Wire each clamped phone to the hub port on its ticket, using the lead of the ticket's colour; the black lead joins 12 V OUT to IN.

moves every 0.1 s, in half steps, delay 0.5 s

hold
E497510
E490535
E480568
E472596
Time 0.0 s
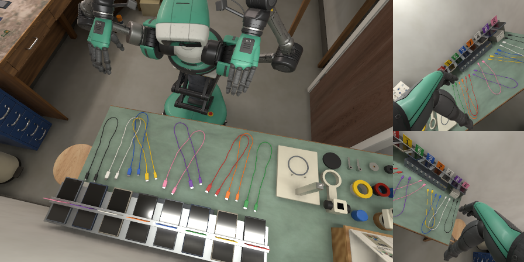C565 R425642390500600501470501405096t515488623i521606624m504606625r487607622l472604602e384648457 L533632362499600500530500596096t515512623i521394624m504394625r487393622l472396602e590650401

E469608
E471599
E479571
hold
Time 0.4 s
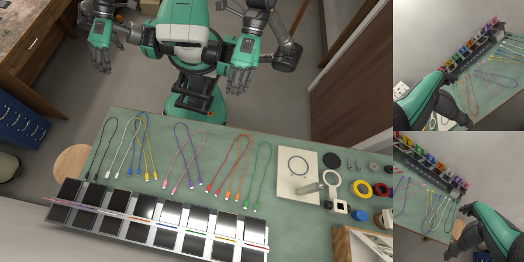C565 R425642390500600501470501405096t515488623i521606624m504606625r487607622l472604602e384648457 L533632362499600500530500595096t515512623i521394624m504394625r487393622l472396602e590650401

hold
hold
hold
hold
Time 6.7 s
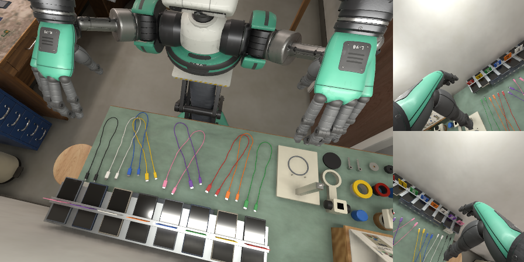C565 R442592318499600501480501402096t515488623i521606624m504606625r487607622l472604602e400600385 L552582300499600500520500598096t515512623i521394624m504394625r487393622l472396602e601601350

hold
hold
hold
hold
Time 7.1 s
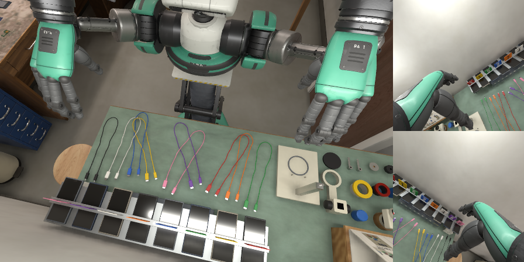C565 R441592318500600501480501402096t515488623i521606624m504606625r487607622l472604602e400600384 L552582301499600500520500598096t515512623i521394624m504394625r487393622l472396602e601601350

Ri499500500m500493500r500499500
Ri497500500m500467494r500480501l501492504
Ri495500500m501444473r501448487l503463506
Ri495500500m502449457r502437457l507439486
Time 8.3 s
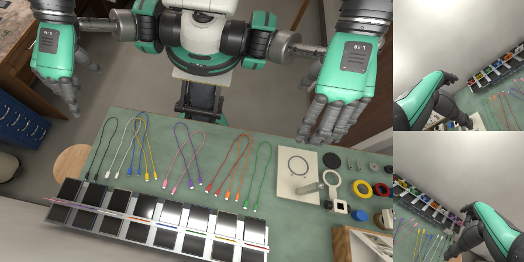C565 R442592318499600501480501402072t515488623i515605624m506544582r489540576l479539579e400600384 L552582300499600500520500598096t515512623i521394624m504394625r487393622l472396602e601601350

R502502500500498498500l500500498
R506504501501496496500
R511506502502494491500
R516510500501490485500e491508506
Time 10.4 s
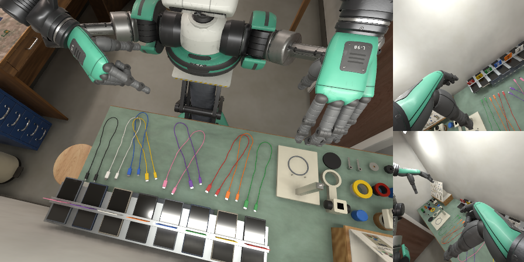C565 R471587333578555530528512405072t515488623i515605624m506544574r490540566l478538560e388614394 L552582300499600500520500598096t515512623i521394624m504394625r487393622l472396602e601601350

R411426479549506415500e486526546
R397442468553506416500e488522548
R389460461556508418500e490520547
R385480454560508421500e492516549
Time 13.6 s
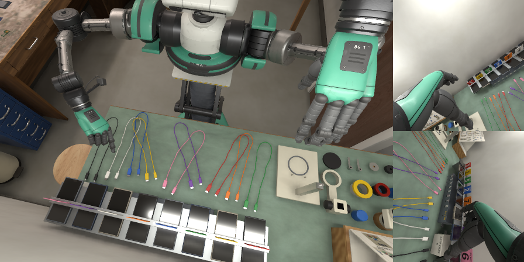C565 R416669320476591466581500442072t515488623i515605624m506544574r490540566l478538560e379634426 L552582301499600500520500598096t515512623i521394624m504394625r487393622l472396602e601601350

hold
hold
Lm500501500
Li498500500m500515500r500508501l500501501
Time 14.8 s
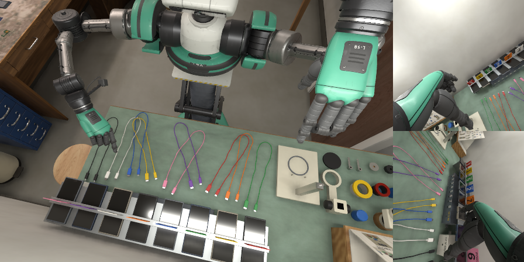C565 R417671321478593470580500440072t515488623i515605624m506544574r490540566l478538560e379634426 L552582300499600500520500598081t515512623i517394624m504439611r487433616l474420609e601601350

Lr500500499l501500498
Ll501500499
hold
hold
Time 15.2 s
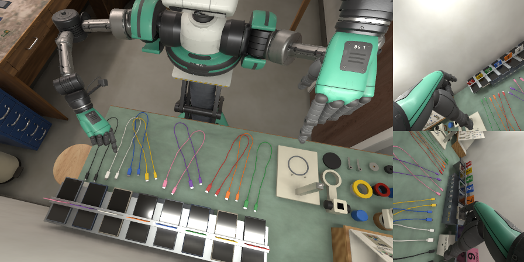C565 R417671321478593470580500440072t515488623i515605624m506544574r490540566l478538560e379634426 L552582300499600500520500598072t515512623i516395624m506456575r490460568l478462564e601601350

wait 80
L500502500
L494508499500502500500t500494501i500505501
L488518501500504498500t500489501i500511501e507502505
L480532500499508496500t500489501i500511501e514504509
L471546500499510496500t500494500e519506512
L463560498501514496500t500494500i500505500e518514506
L454570498501520494500t500486501i500515501m500500498r500500499l500500499
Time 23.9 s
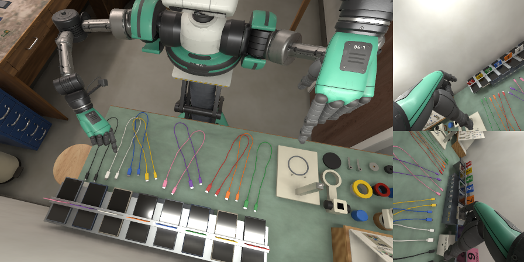C565 R417671321478593470580500440072t515488623i515605624m506544574r490540566l478538560e379634426 L552582300499600500520500598072t515512623i516394624m506457575r490460566l479461560e601601350

L448580497498526492500t500497500i500502500m500500499r500499500l500499500
L444588498498528490500
L444588498498530490500m500500501
L444586498495534489500
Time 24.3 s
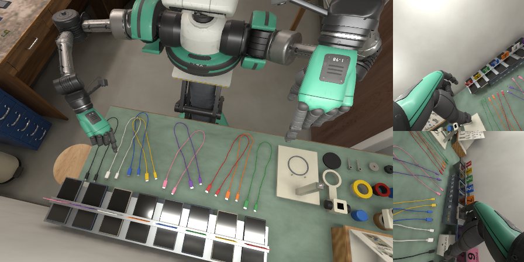C565 R417671321478593470580500440072t515488623i515605624m506544574r490540566l478538560e379634426 L547589300502600499525500597054t515501624i516406625m506457575r490460566l479461560e604602351

L444586498493536489500l500501500
L444586498493536489500r500501500
L446584498493536489500
L446582498493538489500
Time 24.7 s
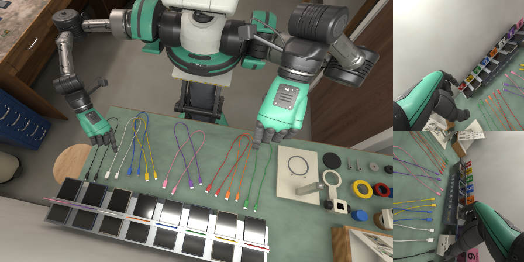C565 R417671321478593470580500440072t515488623i515605624m506544574r490540566l478538560e379634426 L538603299507600498539499592043t515493625i516414626m506457573r490460566l479461559e605608349

L447582500492538490500
L447582500490538492500
L447582500490538492500e487524487
L449582499490538492500
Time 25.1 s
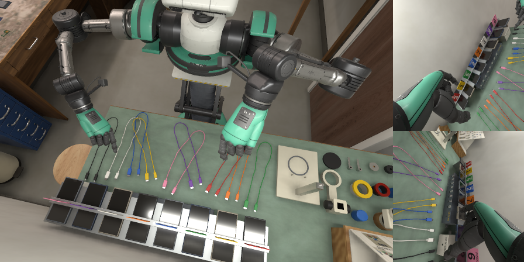C565 R417671321478593470580500440072t515488623i515605624m506544574r490540566l478538560e379634426 L525625298516598491563497577049t515497624i516410625m506457574r490459566l478461560e604615346

L449582499489538494500
L446582498487538495500
L446582498487536495500
L447582500487536497500
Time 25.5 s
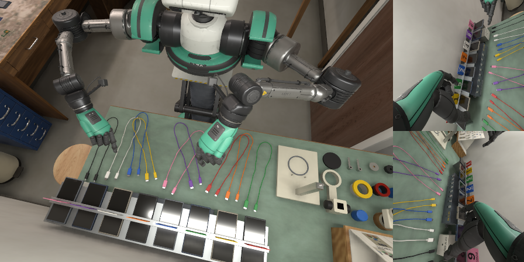C565 R417671321478593470580500440072t515488623i515605624m506544574r490540566l478538560e379634426 L513643297520596480582495557049t515497624i516410625m506457574r490460566l478461560e601622342

L447584500487536497500
L446586498487534497500e468532487
L444588498487534499500
L444588498488532501500
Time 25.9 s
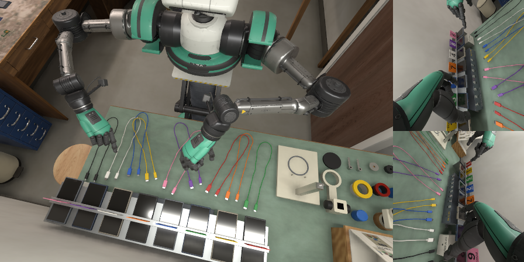C565 R417671321478593470580500440072t515488623i515605624m506544574r490540566l478538560e379634426 L503658296519593468593493535049t515497624i516410625m506457574r490460566l478461560e596628338

L449586499490528500500
L454582498490526500500
L461576498492522502500
L467570499494516501500e473528498
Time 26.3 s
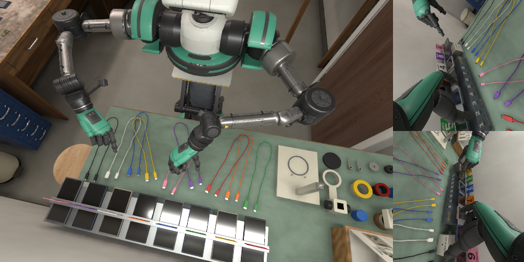C565 R417671321478593470580500440072t515488623i515605624m506544574r490540566l478538560e379634426 L491677295512589455599491509049t515497624i516410625m506457574r490460566l478461560e590636335

R500498500 L477560499494512501500e477522499
L484548500496508501500
L490538500498504502500
L496526499
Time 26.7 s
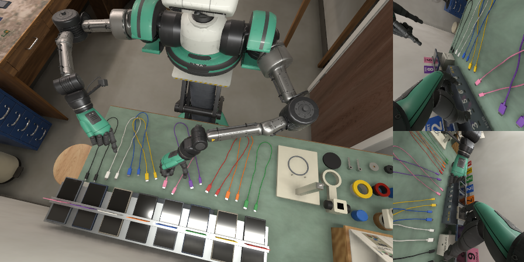C565 R417671321478593470580500440072t515488623i515605624m506544574r490540566l478538560e379634426 L479696294502584446599490488049t515497624i516410625m506457574r490460566l478461560e582644333

L500514500
hold
hold
hold
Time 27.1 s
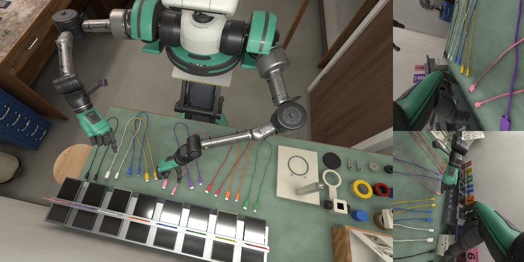C565 R417671321478593470580500440072t515488623i515605624m506544574r490540566l478538560e379634426 L472711293495582443596489476049t515497624i516409625m506457574r490460566l478461560e577650332

hold
hold
hold
hold
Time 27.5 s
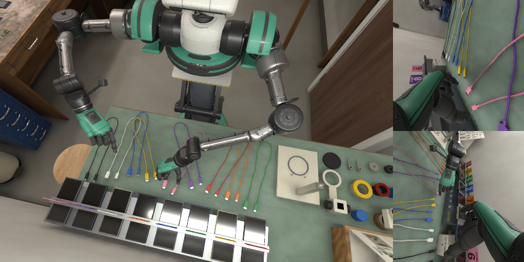C565 R417671321478593470580500440072t515488623i515605624m506544574r490540566l478538560e379634426 L471715293494582442596490476049t515497624i516410625m506457574r490460566l478461560e576652333

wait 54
L500510500
L502520500500498498500
L502532502
L500538502500498500500
L500534500
L500524500
L500512500
hold
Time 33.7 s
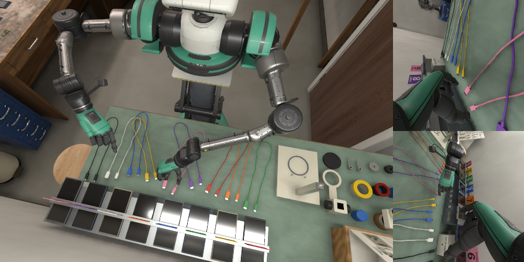C565 R417671321478593470580500440072t515488623i515605624m506544574r490540566l478538560e379634426 L472716293494582442596490476049t515497624i516410625m506457574r490460566l478461560e575653333

L494500501
L488500503
L484500503
L482500504i499500500
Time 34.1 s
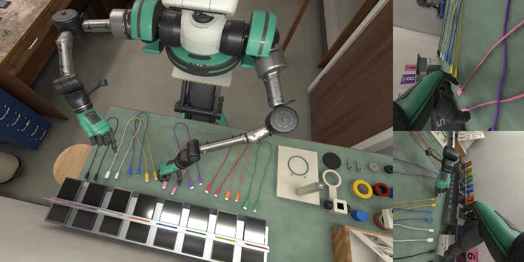C565 R417671321478593470580500440072t515488623i515605624m506544574r490540566l478538560e379634426 L472724293495582442597489477049t515497624i516410625m506457574r490460566l478461560e574657334

L484500503
L487500505
hold
L498500500i501500500
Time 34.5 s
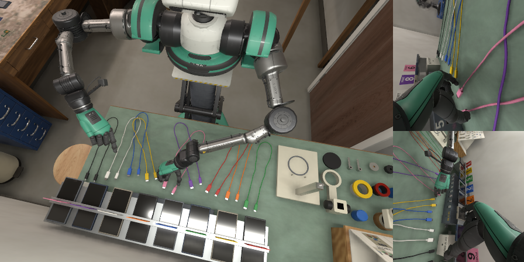C565 R417671321478593470580500440072t515488623i515605624m506544574r490540566l478538560e379634426 L471725294495581442597489477049t515497624i515410625m506457574r490460566l478461560e573657334

hold
hold
Li501499500
hold
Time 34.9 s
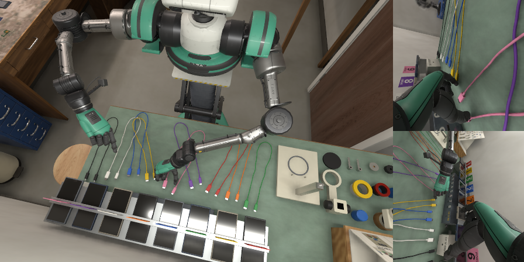C565 R417671321478593470580500440072t515488623i515605624m506544574r490540566l478538560e379634426 L467725294495582442597489477048t515497624i514410625m506457574r490460566l478461560e570658334

hold
hold
Li501499501
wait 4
Li501499499
hold
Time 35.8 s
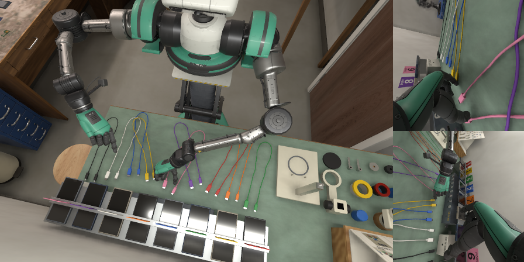C565 R417671321478593470580500440072t515488623i515605624m506544574r490540566l478538560e379634426 L467725294495581442597489477048t515497624i515410626m506457574r490460566l478461560e570658334

hold
hold
hold
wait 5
L499500494501500504500t500498498i500504494
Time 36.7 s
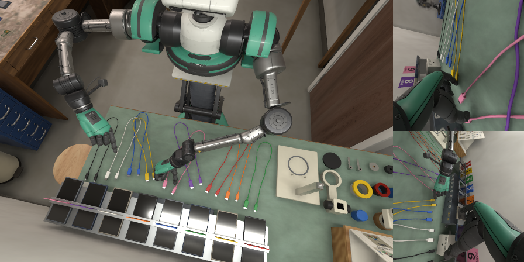C565 R417671321478593470580500440072t515488623i515605624m506544574r490540566l478538560e379634426 L467725294495581442597489477049t515497624i515410625m506457574r490460566l478461560e570658334

L498500490502498510500t500493492i500510485
L499500486503498512500t501488483i501512484
L501500485503500512500i501510489
L499500486503500512500t500490490i501510496
L497500488503500512500t500490497i501509499
L498500492t501491499i501505500
Lt500498500i500503500
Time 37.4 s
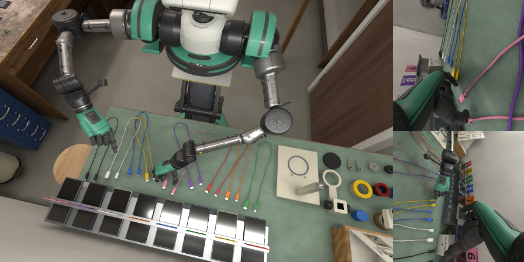C565 R417671321478593470580500440072t515488623i515605624m506544574r490540566l478538560e379634426 L466725293492582443597494478039t516491620i515419615m506457574r490460566l478461560e571659334

hold
Lt500501500
hold
Lt501495498i501506498m500500499r500499499l501499499
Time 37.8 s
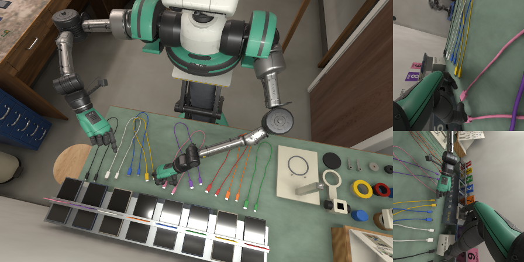C565 R417671321478593470580500440072t515488623i515605624m506544574r490540566l478538560e379634426 L466725290485582445597502478019t516478607i517431608m506457574r490460566l478461560e572660335

Lt500498500i500501500m500499500r500499500l501500500
Lt501495498i501504498m500500499r500500499l500500499
L500504500t500500501i499497501m500500501r500500501l500500501
L500510500
L500516502t500501501
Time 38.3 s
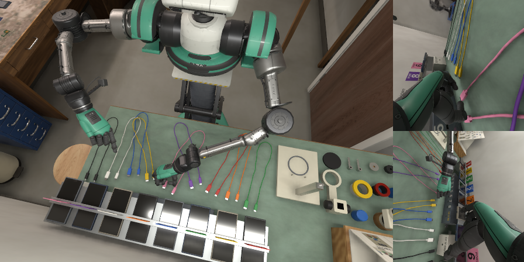C565 R417671321478593470580500440072t515488623i515605624m506544574r490540566l478538560e379634426 L466725290485582444597502477017t517477607i517432608m506457574r490460566l478461560e572660335

L500520500i500499500
L500518500
L500514500
hold
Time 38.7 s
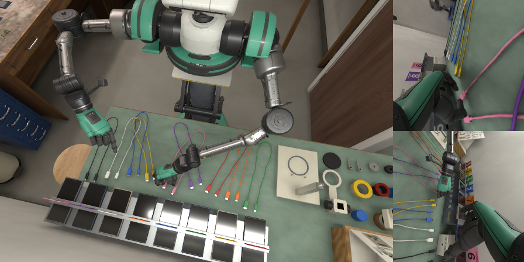C565 R417671321478593470580500440072t515488623i515605624m506544574r490540566l478538560e379634426 L466725290485582444597503477012t517473606i518435607m506456574r490460565l479461559e572660335

hold
Lt501501501
hold
Lt502502501
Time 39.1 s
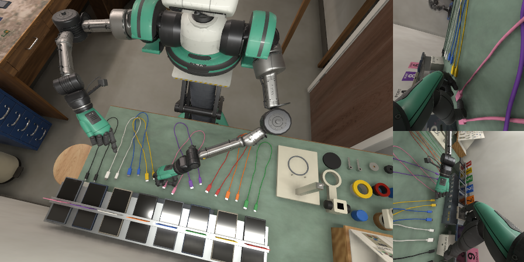C565 R417671321478593470580500440072t515488623i515605624m506544574r490540566l478538560e379634426 L466729290485582444597502477014t517473607i517432608m506457575r490460566l479461560e571662335

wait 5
Lt503501502
hold
Li500499501
hold
Lt503501502
hold
hold
Lt504501502
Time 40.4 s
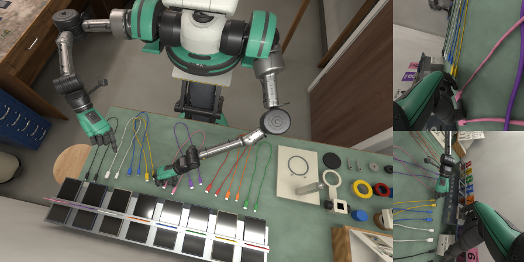C565 R417670321478593470580500440072t515488623i515605624m506544574r490540566l478538560e379634426 L466729290485582444597503477014t516474606i517433608m506457575r490460566l479461560e571662335

Li500500499
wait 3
Li500500501
Lt503500501
Lt501496500i500504500
Li501505500
Lt501496500i501505500
Li501505500
Lt501498500i500505500
Lt500498500i500505500
Lt501497500i501505500
L504506499500498500500t501497500
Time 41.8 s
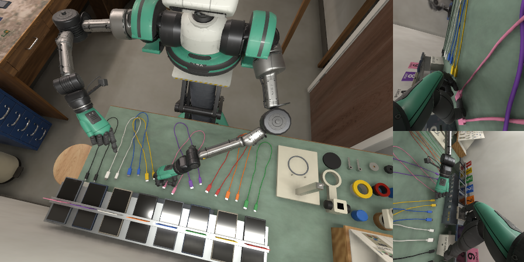C565 R417670321478593470580500440072t515488623i515605624m506544574r490540566l478538560e379634426 L466729290485582444597503477010t517471606i518435608m506457575r490460566l479461560e571662335

Lt501499499i500503499m500500499r500500499l500500499
Lt501494497i501506496m500500497r500500497l500500497
Lt502490495i502510494l501500497
Lm500500497r500500497
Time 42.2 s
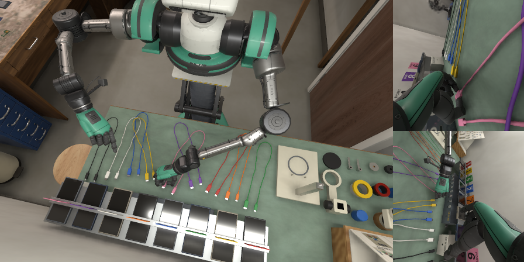C565 R417670321478593470580500440072t515488623i515605624m506544574r490540566l478538560e379634426 L465729290485582444597503477006t517469606i518439608m506457575r490460566l479461560e571662335

Lt501490496i502512495m500500497r500500497l501499497
Lm500500497
Lm500500497r500500497
L504508499i502512494m500500497r500500497l500500498
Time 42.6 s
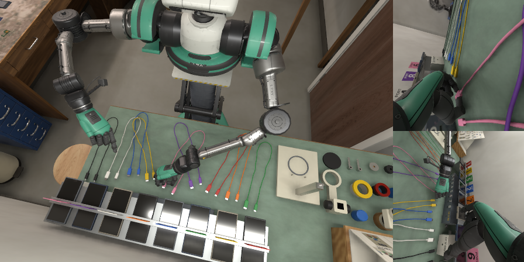C565 R417671321478593470580500440072t515488623i515605624m506544574r490540566l478538560e379634426 L465729290485582444597503478004t517467605i518440607m506457573r490460565l478461558e571662336

hold
Lm500500497r500499497l500500498
hold
Lm500500497l500499498
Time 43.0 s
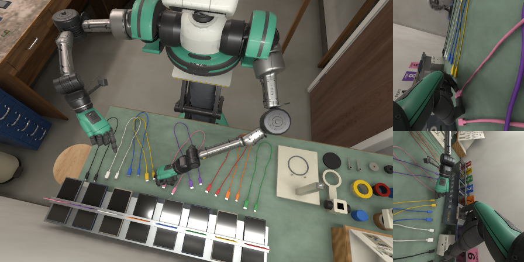C565 R417670321478593470580500440072t515488623i515605624m506544574r490540566l478538560e379634426 L466729290485582444597503478004t517467606i518440608m506456569r490460561l479460555e571662336

hold
Lm500499498r499499499
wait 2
Lm500499500r500499499l500499499
hold
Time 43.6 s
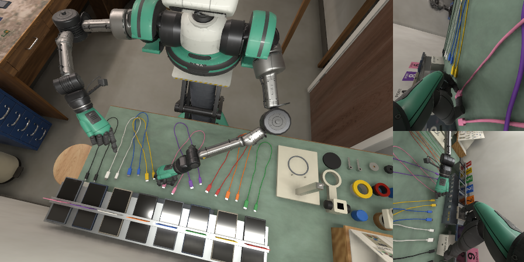C565 R417670321478593470580500440072t515488623i515605624m506544574r490540566l478538560e379634426 L466729290485582444597503478004t517467606i518440608m506456564r490459557l478459552e571662336

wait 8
L504496499
L504482499
L502458498t501491495i502510494e506472490
L500444498502500498500t501495497i502507496e505464487
L498446492503498495500t501496498i501506497e497466486
L496458482503498495500
L493486471501498496500t500496498
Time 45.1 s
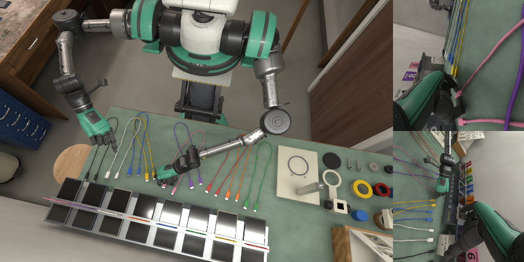C565 R417671321478593470580500440072t515488623i515605624m506544574r490540566l478538560e379634426 L466729291485582444598503478005t517467606i518440608m506455563r490457556l478458550e571662336

L493518467
L494526473
L496520482
L498510490
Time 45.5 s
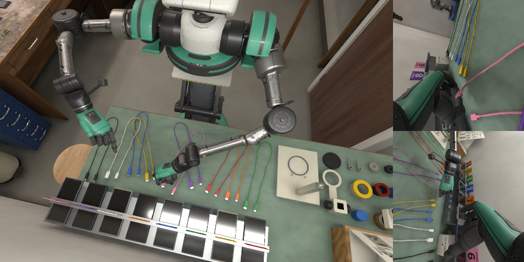C565 R417671321478593470580500440072t515488623i515605624m506544574r490540566l478538560e379634426 L466719290487582445598501479005t518467606i519440608m506455563r490457556l478458550e572656333

hold
hold
hold
hold
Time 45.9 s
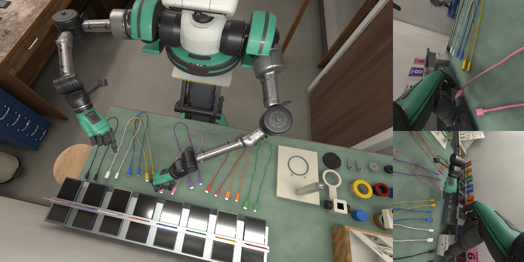C565 R417671321478593470580500440072t515488623i515605624m506544574r490540566l478538560e379634426 L465719284489583445598500480005t518467606i518440608m506455563r490457556l478458550e568655332

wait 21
Lt498496498
hold
hold
hold
hold
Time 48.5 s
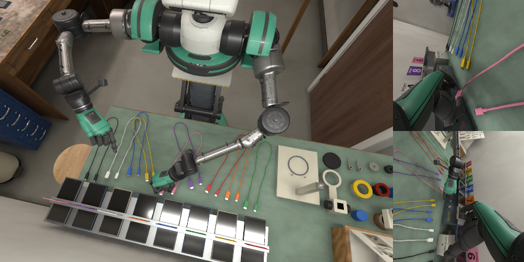C565 R417671321478593470580500440072t515488623i515605624m506544574r490540566l478538560e379634426 L464721282489583445598500480005t518467606i518440608m506455563r490457556l478458550e567655332

hold
hold
hold
hold
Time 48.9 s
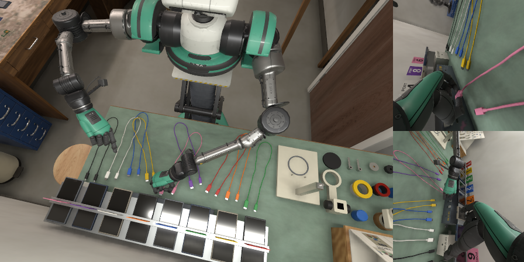C565 R417671321478593470580500440072t515488623i515605624m506544574r490540566l478538560e379634426 L464721282489583445598500480005t516467606i518440608m506455563r490457556l478458550e567655332

L500496498
L499492494500502500500
L498490492
L499494494
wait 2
Lt501497498i501506496
hold
